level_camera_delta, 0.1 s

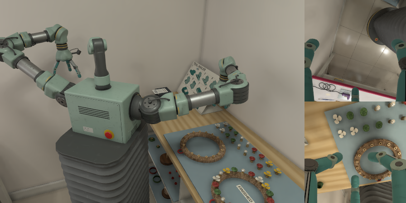R 395 611 1096, 0 100 0, -43 0 -90, 56, tips 0 -36 146, 31 18 147, -32 18 147. L -508 460 1204, 0 100 0, 94 0 -34, 142, tips 0 82 147, 71 -41 147, -71 -41 147. Base. Camera 1657, 0 48 88, 100 1 0

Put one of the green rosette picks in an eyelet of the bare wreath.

R551506491501480500500t500500500i500500499m500500499 L500500500 B500500500
